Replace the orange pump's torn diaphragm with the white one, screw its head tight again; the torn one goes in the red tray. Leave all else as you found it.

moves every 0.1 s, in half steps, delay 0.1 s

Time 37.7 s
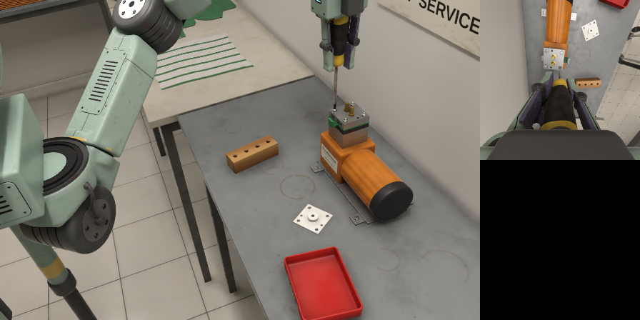C540 R535598433500600500415500447024e452571435

R500508500500374500500e499502502
R500508500500374500500
R502508501499376502500e502504501
R502508501499378502500e502502501
R502508501499376502500e502506504
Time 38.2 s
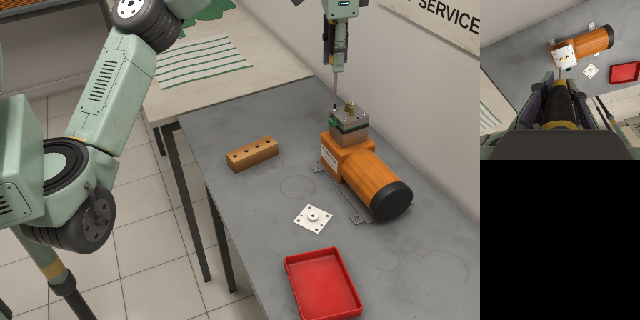C540 R535598433500600500511500401024e452571434

R500508500499376502500
R500508500499374502500e500508504
R500508500499374502500
R500508500499376502500e498504503
R500508500499376502500e496502502
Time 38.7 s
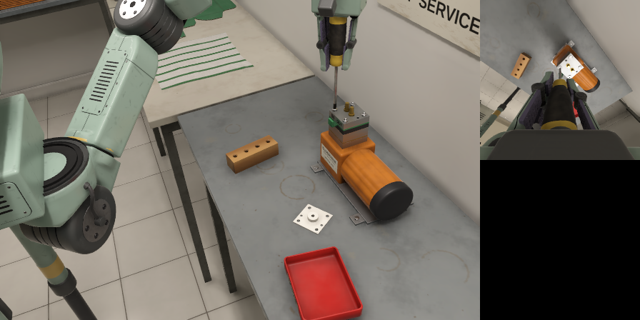C540 R535598433500600500594500467024e452571434

R500508500500374500500e499508506
R500506500500384500500e500506504
R500498500499436502500
R502490501499500502500
R500488500500560500500
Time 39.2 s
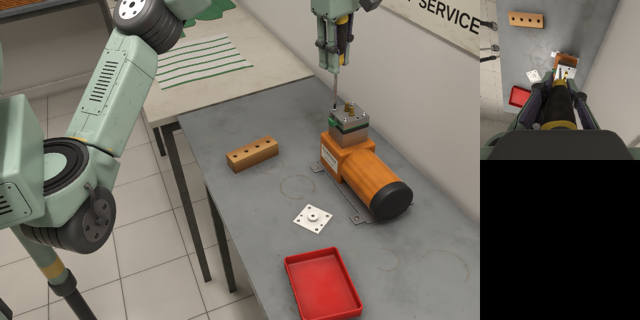C540 R535598433500600499583501556024e452571435

R500492500500600500500e511514505
R500498500498620499500e510516506
R500500500500622500500
R501500498500622500500e509514505
R501500498500624500500e506504501
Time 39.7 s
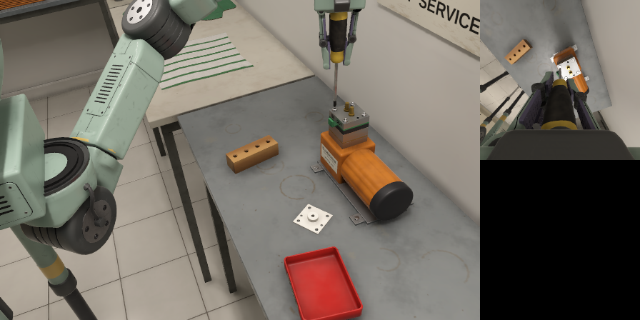C540 R535596433500600499597500476024e455575436

R500500500500622500500e501498498
R500500500500620500500e501500498
R500500500498620499500e500498500
R501498498498624499500e500500500
R500500500500624500500e500500500
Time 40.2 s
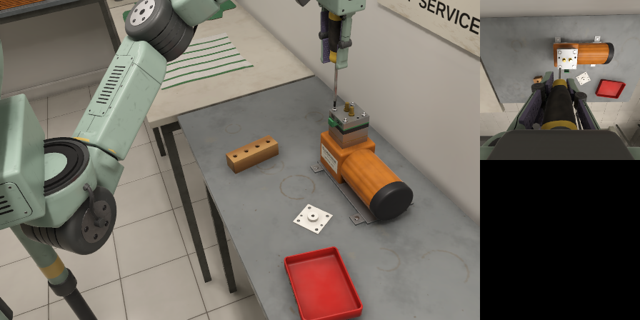C540 R536596433499600500521500402024e455576436

R500500500500622500500e500500500
R500500500500624500500e500500500
R500500500500622500500e499502502
R498500499500624500500e499502502
R498500499498622499500e499500502
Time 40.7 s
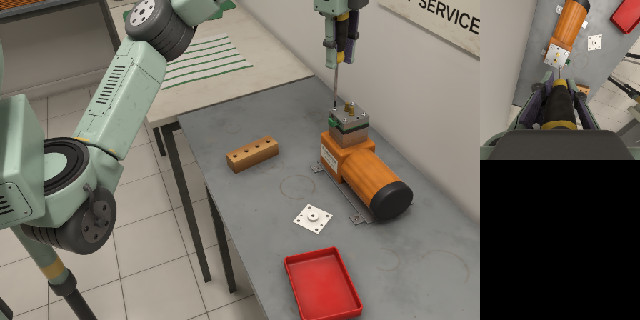C540 R536596433500600500421500439024e455576436

R500500500498624499500e499500502
R500498500500622500500e500500500
R500498500500624500500e500502500
R498500499500616500500e499502502
R500500500500572500500
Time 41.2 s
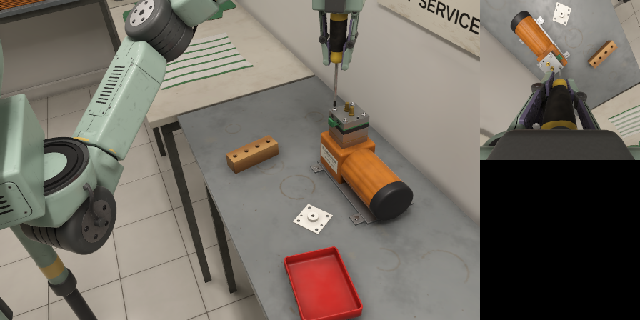C540 R535596433500600500411500545024e455576436

R500500500500528500500
hold
R500500500500500500500
R500500500500502500500
R500510500500514500500
